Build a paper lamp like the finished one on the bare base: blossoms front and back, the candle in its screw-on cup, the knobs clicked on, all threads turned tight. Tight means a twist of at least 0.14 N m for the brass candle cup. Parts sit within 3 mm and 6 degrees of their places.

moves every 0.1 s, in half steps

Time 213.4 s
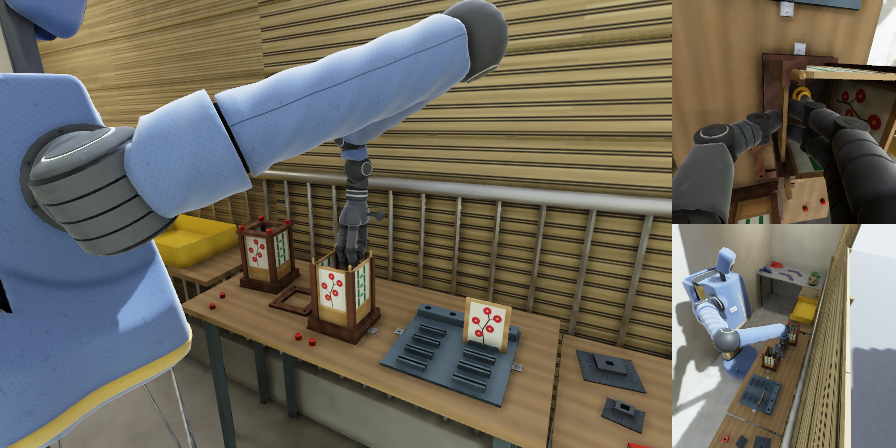C518 R509612491492598484446482418000t500488676i515509678m485510678e553483412

R498554504481500511500
R498558501487500509500
R498562501492500506500e495542535
R499564498e497538527
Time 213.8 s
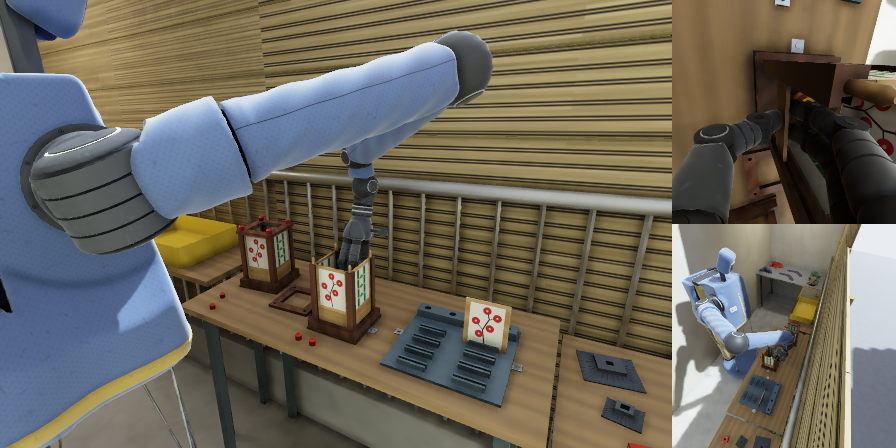C518 R509623492485596475447471420000t500488676i515510679m485511678e552492421

R497562500
R496550498
R496532498
R496516498499500498500m500488495
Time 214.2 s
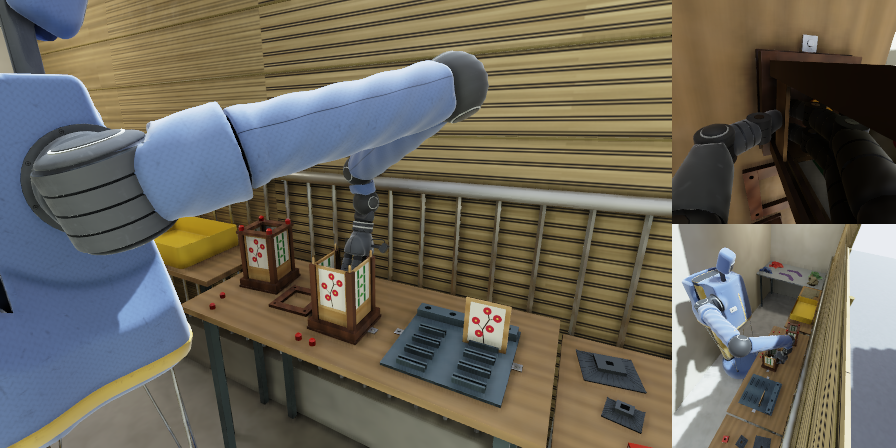C518 R509635492485595474447470421000t500488676i515510679m485511678e552498424

hold
R497500500500500500500
hold
Rt500509496i500490496m500491496
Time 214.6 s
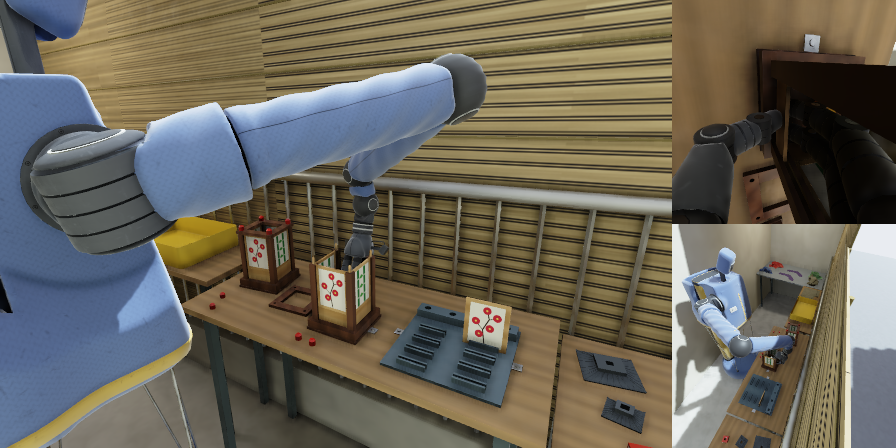C518 R509636492485595473447470421000t500488676i515510679m485511678e552499424

Rt500503499i500497499m500497499
Rt500499500i500501500m500501500
Rt500498500i500502500m500502500
Rt500497500i500503500m500503500
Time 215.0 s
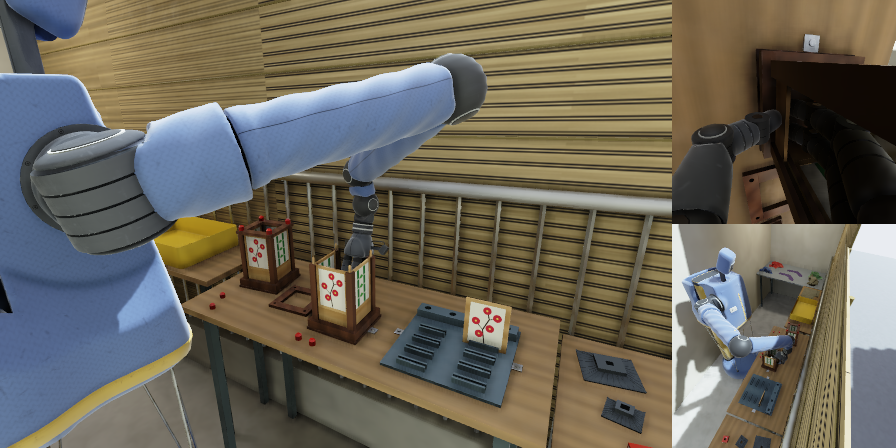C518 R509636492485595473447470421003t500486676i515512679m485512679e552499424

Rt500496500i500504500m500504500
Rt500493500i500507499m500506499
R497498500t500495500
Rt500498500
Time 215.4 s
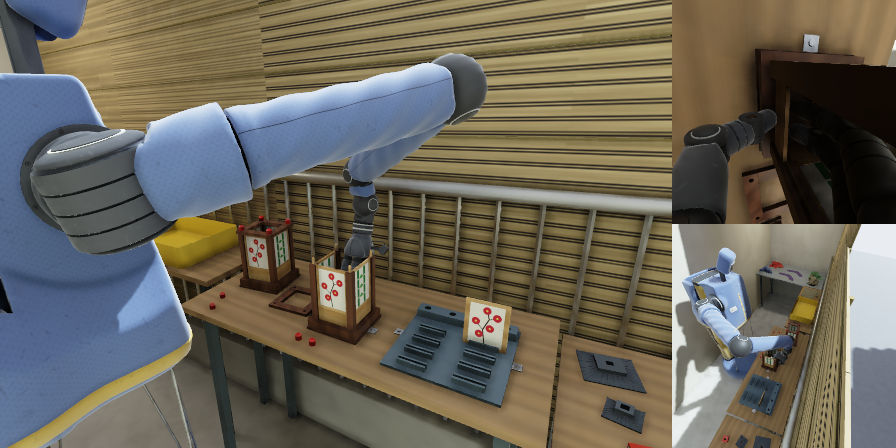C518 R509636492485595473447469421016t500480676i515518678m485518678e552499424

Rm500501500
R497496500
R497476500
R498450501
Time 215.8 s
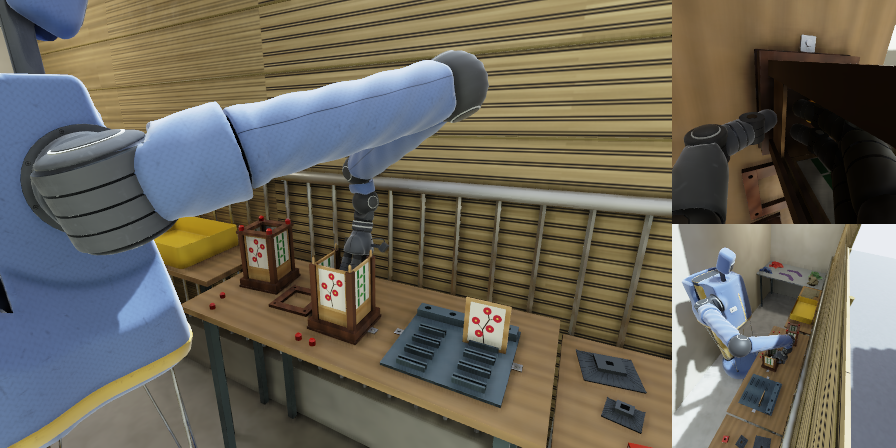C518 R509632492485595473447470421016t500480676i515519678m485518678e552498423

R498428501502500499500
R497416500505500497500
R496410498511500492500e502436457
R497410495520500486500e503432442
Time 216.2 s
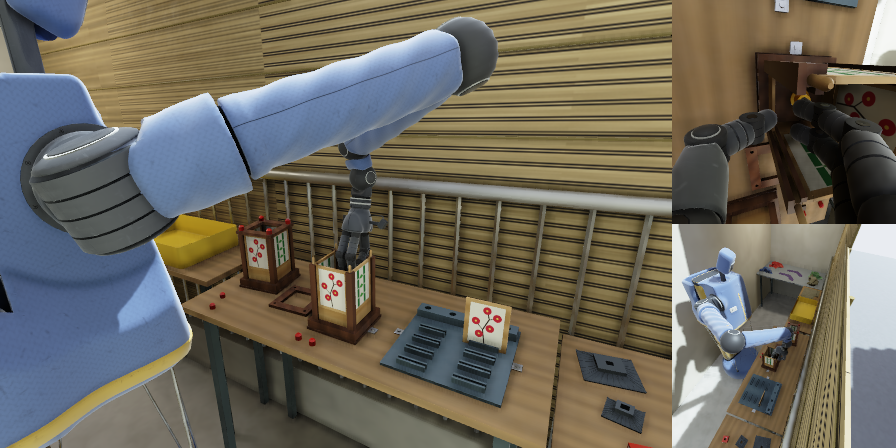C518 R509614491489597480446477419016t500480676i515519678m485518678e552486416

R494412495523500484500e506436432
R497412492524500486500e505444431
R512410489518500490500e502446433
R529414479508500494500
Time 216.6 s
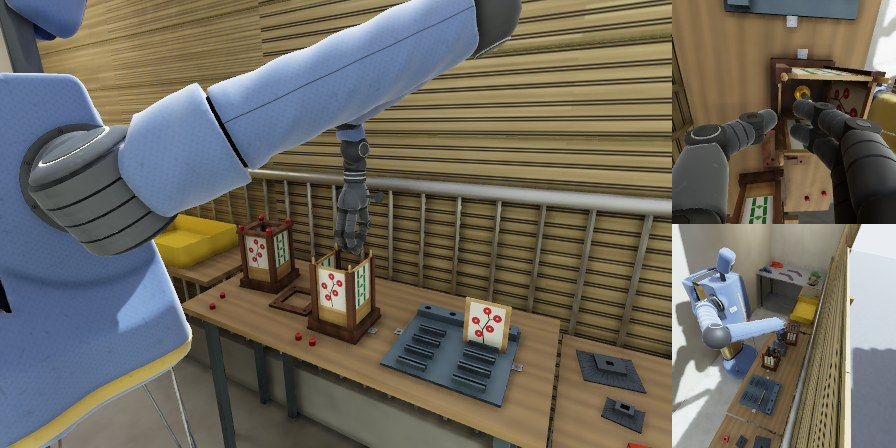C518 R511595490499600495445495417016t500480676i515519678m485518678e553473401

R555442466
R575472454
R589498445e519506423
R589514445500498500500e519512426
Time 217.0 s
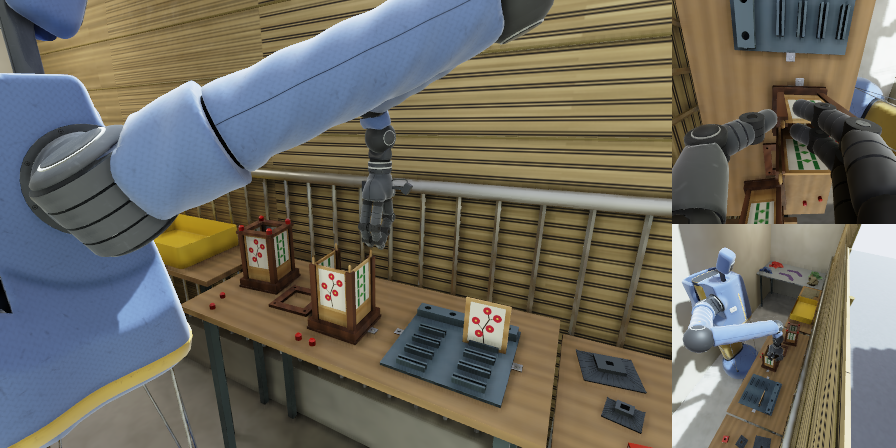C518 R529590479499600496445496417016t500480676i515519678m485518678e556470385

R586522449500498500500e519520433
R584528449e518524439
R584532449e516524442
R585532450e514524446
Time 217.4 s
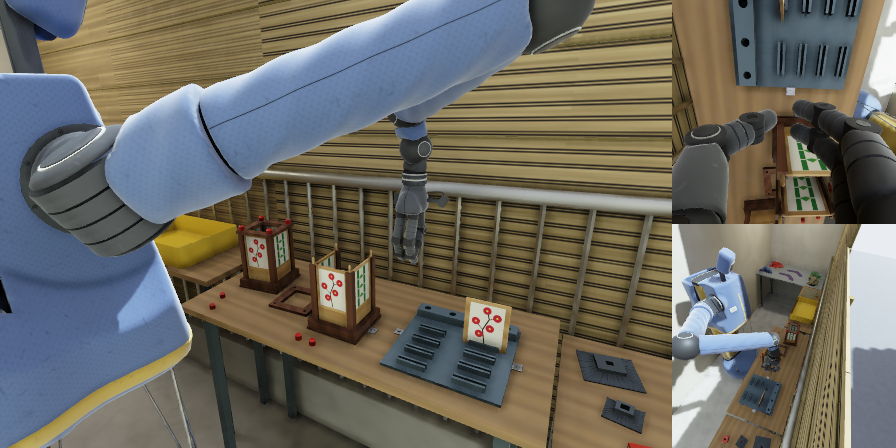C518 R548597468498600496446495416016t500480676i515519678m485518678e560475371

R585532447500498500500e512526448
R585532447e510526451
R585532447e508526455
R584532449499500498500e507524458
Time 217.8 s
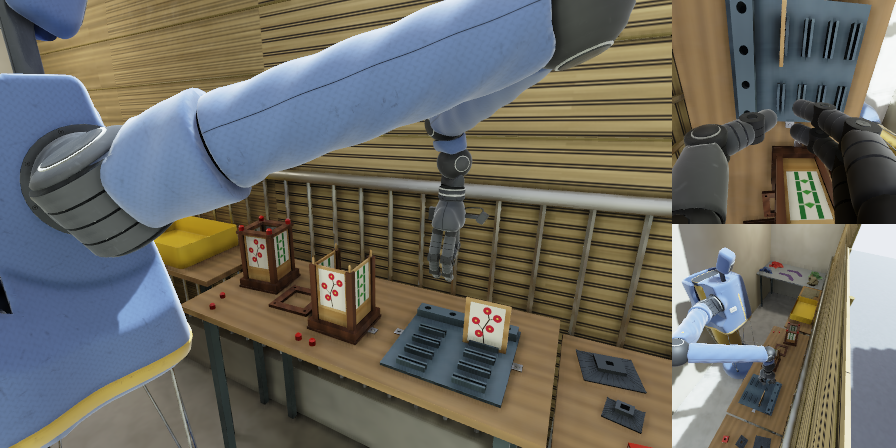C518 R567604457497600496446495416016t500480676i515519678m485518678e562480359

R585532447e506522464
R582532450
R574538455
R558542464
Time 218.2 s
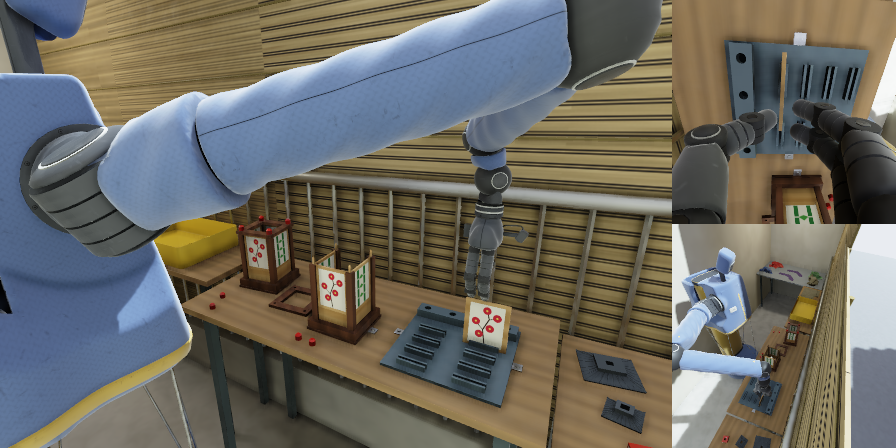C518 R583611448497600495446494416016t500480676i515519678m485518678e564486352

R532542480
R509538491
R499520498
hold
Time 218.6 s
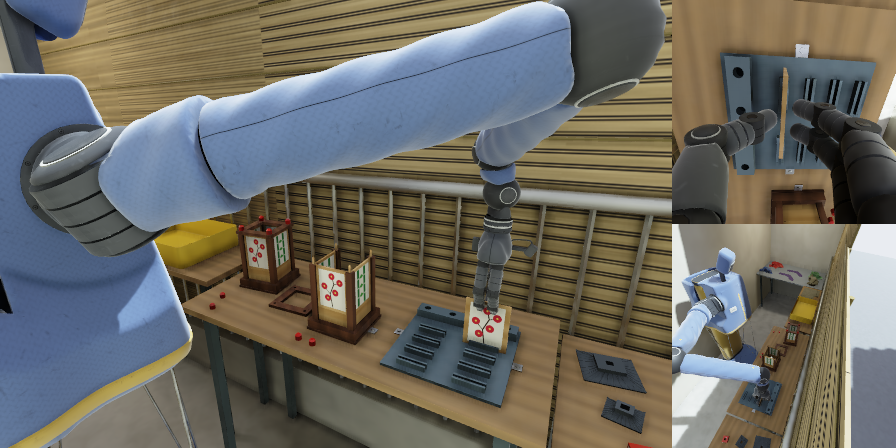C518 R588619445497600495446494416016t500480676i515519678m485518678e565490351

hold
hold
hold
R497498502500498500500
hold
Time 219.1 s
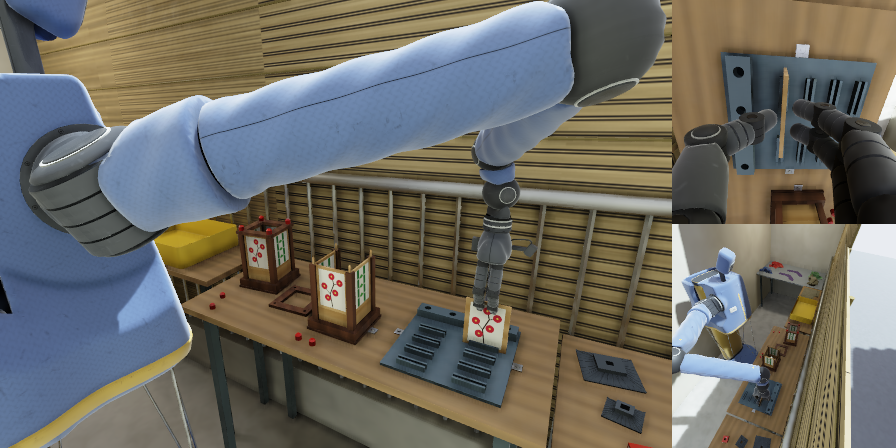C518 R588619445497600495447495415016t500480676i515519678m485518678e565490351

R497498502500500500500
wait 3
Rt500504500i500495500m500496500
hold
Ri500495500m500496500
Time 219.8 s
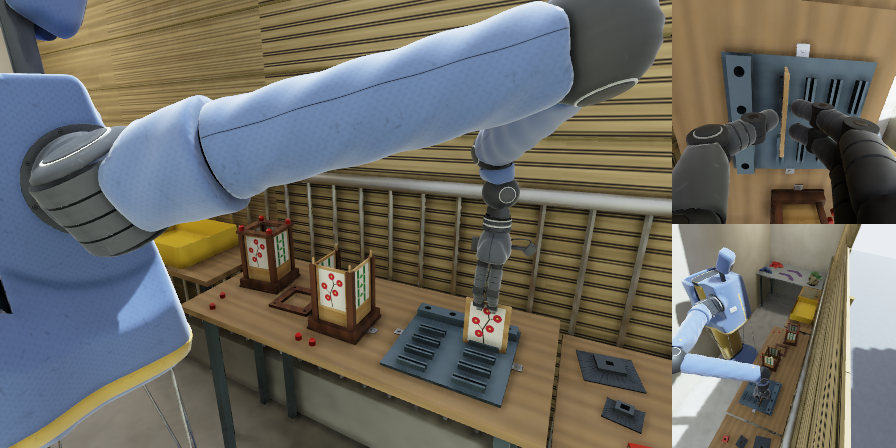C518 R588619445497600495447495415011t500483676i515516678m485516678e565490352

Rt500504500i500495500m500496500
Ri500495500m500496500
Rt500504500i500495500m500496500
Rt500501501i500495500m500496501
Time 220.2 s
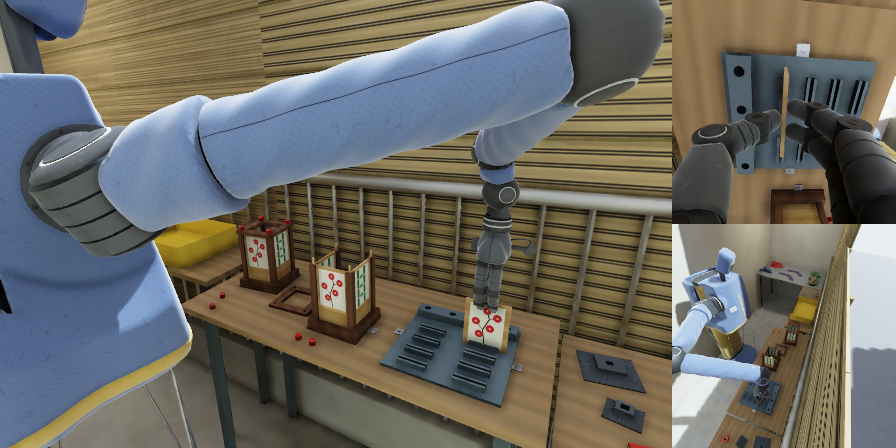C518 R588618445497600495447495415003t500486676i515511678m485512678e565490352

Rt500499500i500499499m500501500
Rt500505498i500496498m500497498
Rt500511495i500492496m500493496
Rt500515493i500489495m500490495
R497498500m500490496
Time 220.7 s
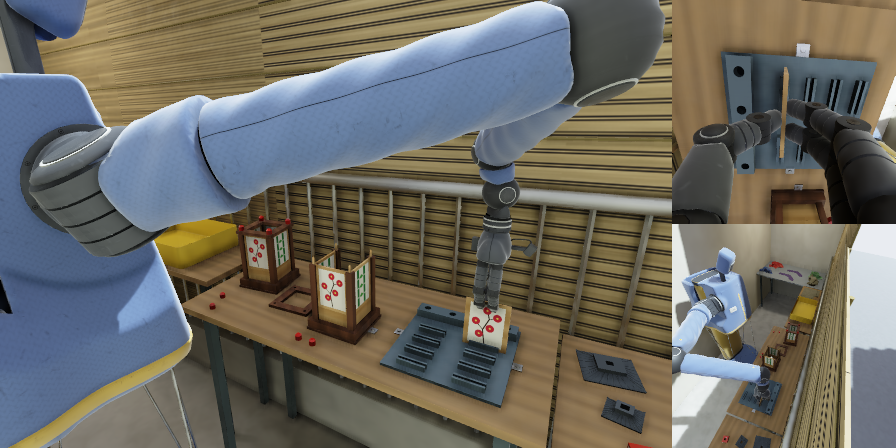C518 R588619445497600495447495415000t500488676i515510678m485511677e565490352

R497486500t500513494
R497466500e495482496
R486444508i500489496e492470499
R467430519e490464502
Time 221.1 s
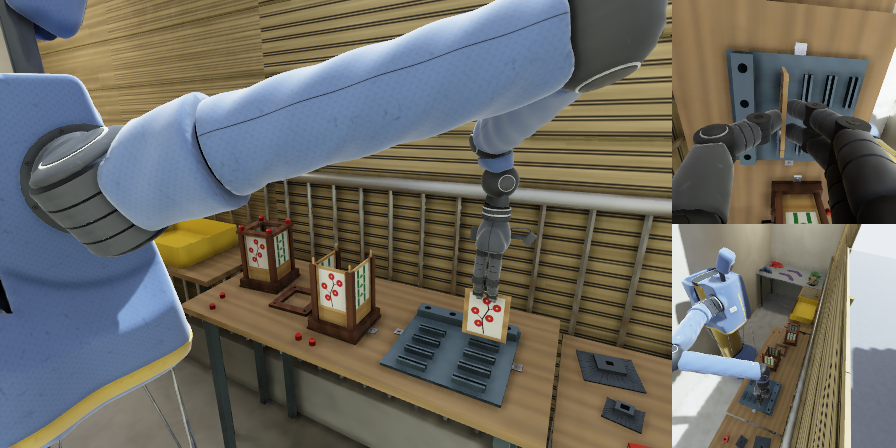C518 R586610446498600496447495415000t500488676i515510678m485511677e564486351

R447428530
R436428538
R428430543
R425432543e488460528
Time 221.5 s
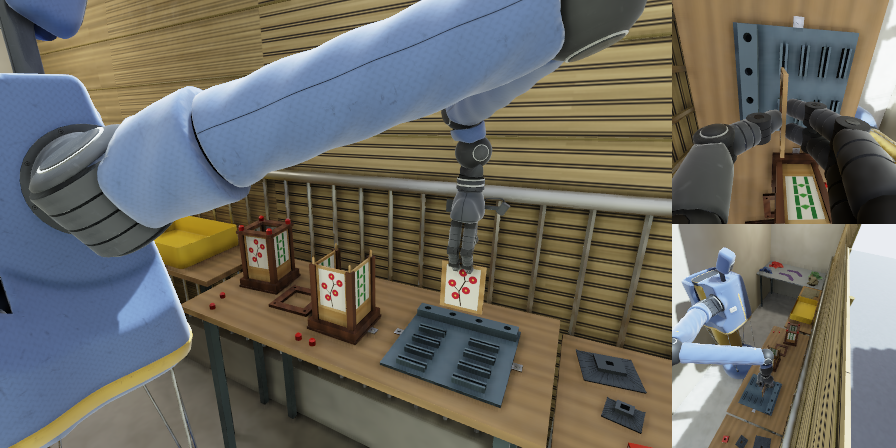C518 R572595454498600496447495415000t500488676i515510678m485511677e561479354

R425432543e486460529
R425432543e486462532
R425432543e485462530
R428430543501500502500e474442536
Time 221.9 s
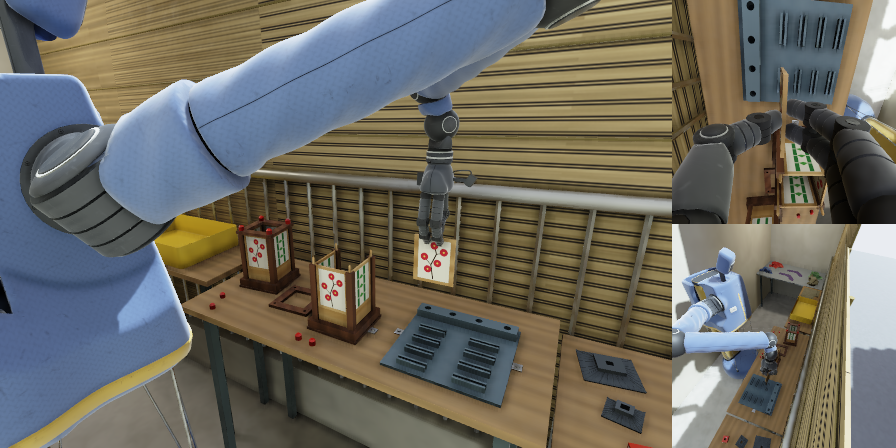C518 R556580464498600496447495415000t500488676i515510678m485511677e558470360

R425430543e466428539
R425430543e468438537
R423436544e474456540
R420446546e478468545
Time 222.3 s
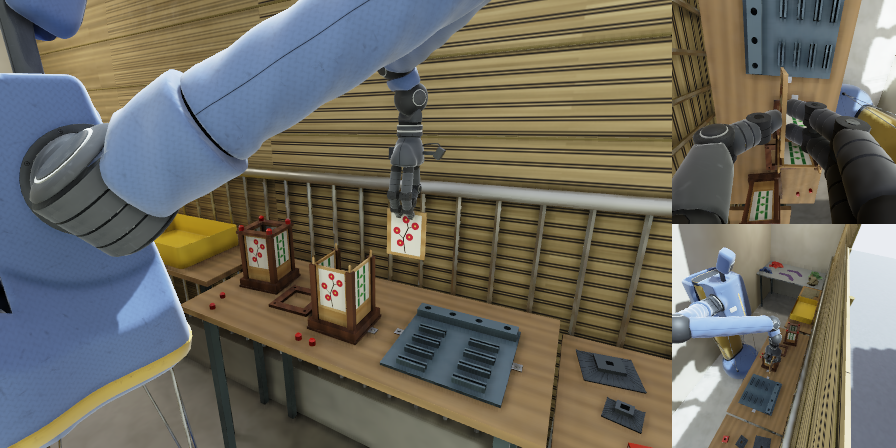C518 R540566473498600496447496415000t500488676i515510678m485511677e551456368

R415464550e480474551
R409484552e483484559
R404494555e484490565
R404498555e484492568
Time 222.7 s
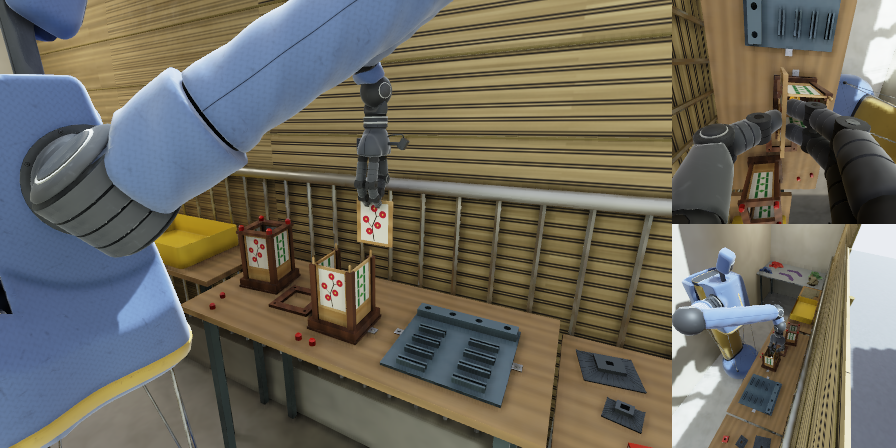C518 R521563484498600496447495415000t500488676i515510678m485511677e547451381

R416508547e488498562
R433522537
R456532524
R481534511
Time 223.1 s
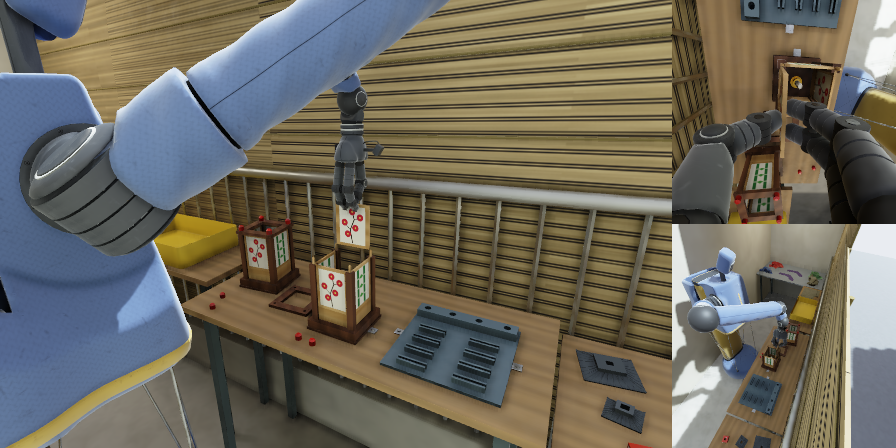C518 R509568491498600496447495415000t500488676i515510678m485511677e544452394

R494524502
hold
R497500500
hold
hold
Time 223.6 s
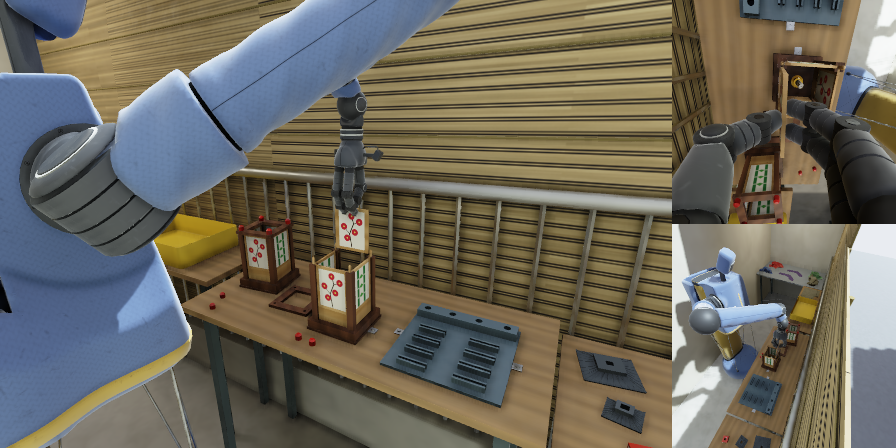C518 R509570491497600496447495415000t500488676i515510678m485511677e546454395

R500502500502504499500
R500506500502506499500
R497508500
R497506500
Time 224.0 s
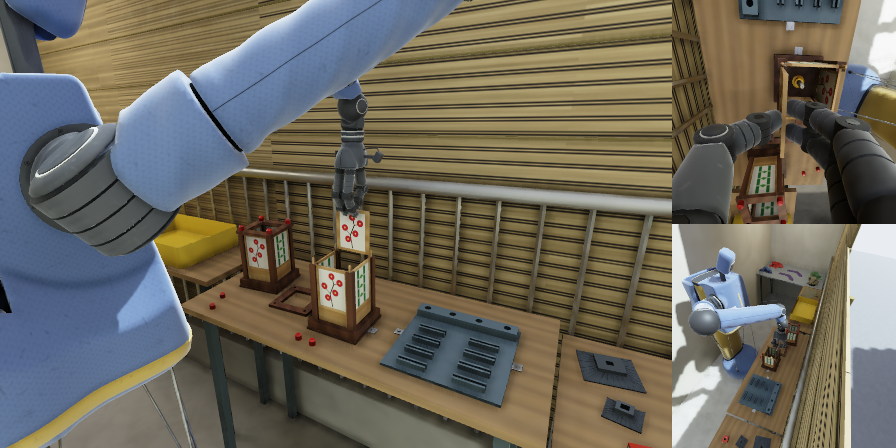C518 R509572491498600497445496417000t500488676i515510678m485511677e546455394

R497506500
R497506500
R496506501
R496506501
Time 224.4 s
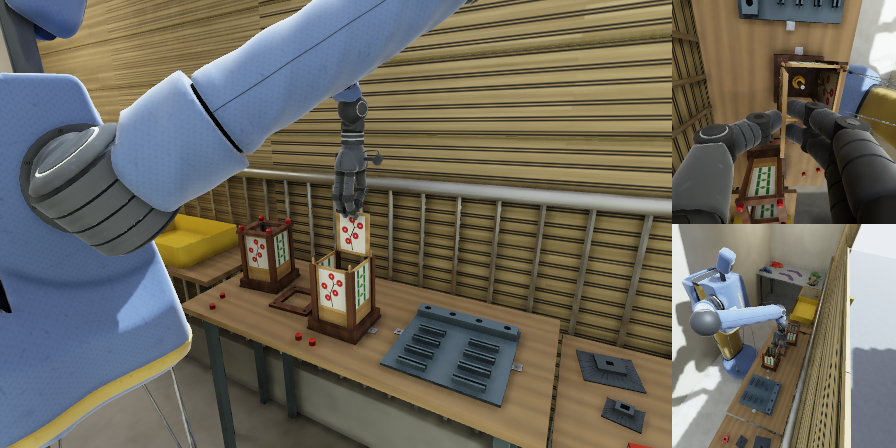C518 R509573491498600497445496417000t500488676i515510678m485511677e547456395

hold
hold
hold
R496522501499500498500
